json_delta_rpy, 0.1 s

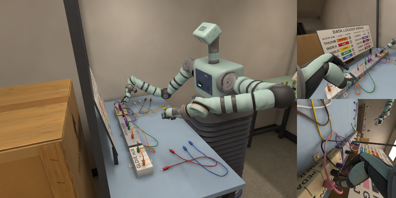R 578 -351 912, 71 3 -70, 0 100 4, 21, tips 12 14 105, 12 59 106, 5 36 62. L 442 242 1058, 0 -64 -77, -95 25 -21, 17, tips 13 -19 104, 12 -60 105, 5 -36 63. Base. Camera 761 1030 1535, -25 -88 -40, -95 29 -5

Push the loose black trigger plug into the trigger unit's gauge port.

{"right": {"position": {"x": -15.7, "y": 0.1, "z": 12.3}, "grip": 0.24, "thumb": {"thumb_x": 0.7, "thumb_y": 3.2, "thumb_z": 0.0}}}
